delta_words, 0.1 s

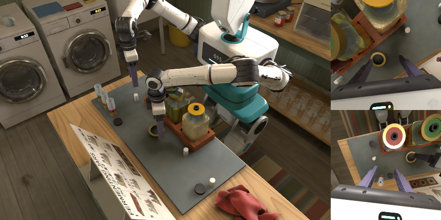R -165 731 898, 1 100 0, 29 -1 -96, 63. L -52 844 716, 1 100 0, 12 -1 -99, 99. Base. Camera 1824, -2 72 69, 100 3 0

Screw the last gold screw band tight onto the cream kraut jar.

R left 61 down 14 away 24 ccw 17 close 4 L left 16 down 31 away 31 tipaway 0 B500500500
